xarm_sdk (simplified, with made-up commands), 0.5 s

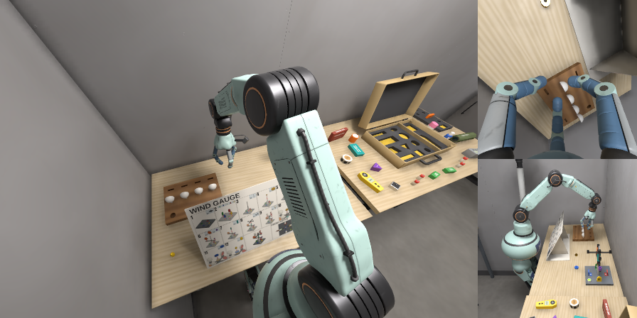R 489 118 188, -28 2 -96, -59 79 19, 40, tips 0 -28 146, 24 14 146, -24 14 147. Base. Camera 43 189 771, 60 -17 -78, -27 -96 0
arm.set_servo_cartesian([488.5, 117.9, 188.3, 168.9, -12.1, -140.8])
arm.set_gripper_position(237)
arm.move_thumb(0.0, -28.0, 146.3)
arm.move_index(23.9, 13.9, 146.3)
arm.move_middle(-23.8, 14.1, 146.7)
base.move(0.0, 0.0, 0.0)

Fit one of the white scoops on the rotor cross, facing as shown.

arm.set_servo_cartesian([467.4, 201.5, 124.0, 161.1, -2.4, -93.8])
arm.set_gripper_position(240)
arm.move_thumb(0.0, -28.7, 146.3)
arm.move_index(23.6, 13.7, 146.2)
arm.move_middle(-24.1, 14.3, 146.8)
base.move(-0.2, 0.0, 0.0)
